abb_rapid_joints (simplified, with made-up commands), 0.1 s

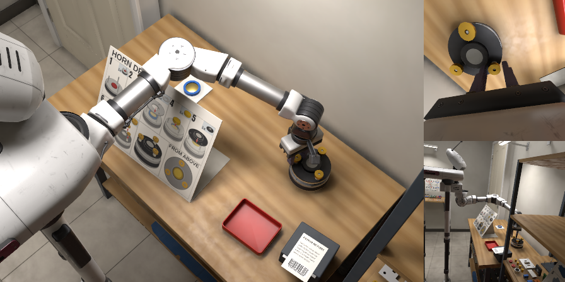R joints -8 98 106 81 80 76 36, 750 -303 892, 1 1 -100, -96 29 0, 34. Torso joints 675. Base. Camera 62 -655 2195, 36 37 -85, 70 -72 -1
MoveAbsJ [-7.8,98.1,105.8,80.8,79.6,76.2,36.5], v10, fine, tool0;
g_MoveTo 33.6;
Set_torso [674.6];
Set_base [0.0,0.0,0.0];

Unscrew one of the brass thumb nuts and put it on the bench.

MoveAbsJ [-8.2,97.0,104.3,81.1,81.2,77.1,67.1], v60, fine, tool0;
